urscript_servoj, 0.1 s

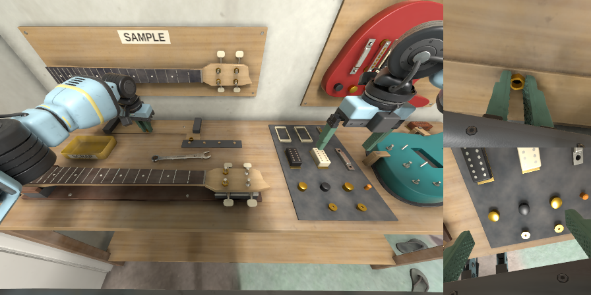R joints 131 58 -88 107 -80 100 50, 479 -309 1016, 0 0 -100, -1 -100 0, 110. L joints 112 27 -86 42 84 -77 9, 716 321 870, 17 -2 -98, 11 99 0, 16. Torso joints 391. Base. Camera 200 0 1295, 69 0 -72, 1 -100 0
servoj([2.2819, 1.0193, -1.5426, 1.8697, -1.3940, 1.7439, 0.8729]) # right
rq_move(1) # right
servoj([1.9594, 0.4698, -1.5003, 0.7331, 1.4642, -1.3463, 0.1563]) # left
rq_move(218) # left
set_torso([0.391])
set_base([0.000, 0.000, 0.0000])

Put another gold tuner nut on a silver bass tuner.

servoj([2.2823, 1.0183, -1.5426, 1.8688, -1.3939, 1.7442, 0.8731]) # right
rq_move(2) # right
servoj([1.9645, 0.4717, -1.4997, 0.7353, 1.4620, -1.3531, 0.1565]) # left
rq_move(255) # left
set_base([0.000, 0.000, 0.0001])
